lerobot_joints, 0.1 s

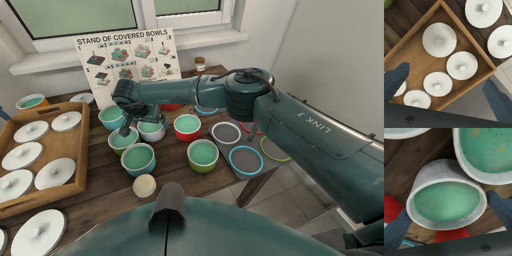R joints 85 -12 -103 57 -110 77 -90, 545 103 52, 36 -10 -93, 27 96 0, 110. L joints 103 83 -83 107 -82 109 -103, 371 429 247, 0 0 -100, -78 63 0, 110. Torso joints 324. Base. Camera 108 -9 491, 67 -7 -74, -11 -99 0
{"right_j1.pos": 85.0, "right_j2.pos": -12.3, "right_j3.pos": -102.6, "right_j4.pos": 56.5, "right_j5.pos": -110.0, "right_j6.pos": 76.5, "right_j7.pos": -90.5, "right_grip.pos": 100, "left_j1.pos": 103.5, "left_j2.pos": 82.6, "left_j3.pos": -83.0, "left_j4.pos": 107.0, "left_j5.pos": -82.2, "left_j6.pos": 108.9, "left_j7.pos": -103.4, "left_grip.pos": 100, "t1.pos": 324.2, "forward.pos": 0.0, "left.pos": 0.0, "turn_left.pos": 0.0}

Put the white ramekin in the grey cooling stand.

{"right_j1.pos": 84.2, "right_j2.pos": -12.5, "right_j3.pos": -103.0, "right_j4.pos": 55.5, "right_j5.pos": -110.4, "right_j6.pos": 75.6, "right_j7.pos": -90.9, "right_grip.pos": 100, "left_j1.pos": 103.5, "left_j2.pos": 82.6, "left_j3.pos": -83.0, "left_j4.pos": 107.0, "left_j5.pos": -82.2, "left_j6.pos": 108.9, "left_j7.pos": -103.4, "left_grip.pos": 100, "t1.pos": 324.3, "forward.pos": -0.1, "left.pos": 0.0, "turn_left.pos": 0.0}
